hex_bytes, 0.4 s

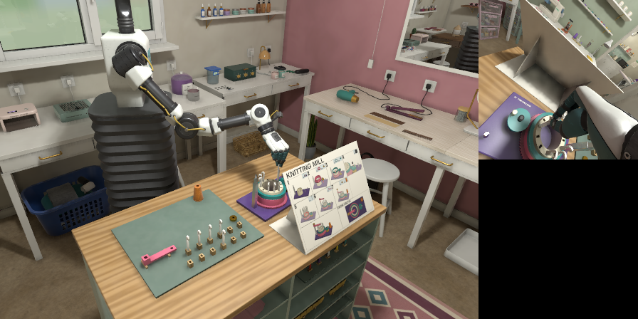R 184 703 1172, 5 100 -5, 66 -7 -75, 0, tips 16 37 125, 17 52 126, 7 45 63, -10 43 56, -22 42 51. Base. Camera 1672, 1 51 86, 100 -2 0

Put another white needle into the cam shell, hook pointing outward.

7FE80484C800800800FEE800800800800800800800800800800800800800800800800800800
